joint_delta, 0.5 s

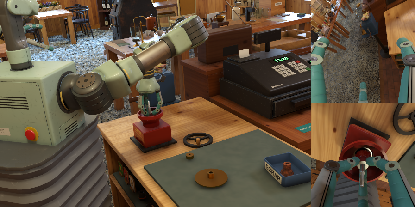R joints -62 137 54 117 -100 78 5, 436 -220 1016, -1 2 -100, -78 -62 -1, 17, tips 0 -17 146, 13 8 146, -16 9 146. L joints 96 68 -44 144 -130 104 -73, 419 239 1302, 82 -29 -50, -39 -91 -11, 142, tips 0 82 147, 71 -41 147, -71 -41 147. Torso joints 418. Base. Camera -832 -773 1590, 86 36 -36, 35 -93 -10

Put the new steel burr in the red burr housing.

R501511468503503458520485t500512494i484493491m516490490 L502500500499501501499500 T499 B500500500
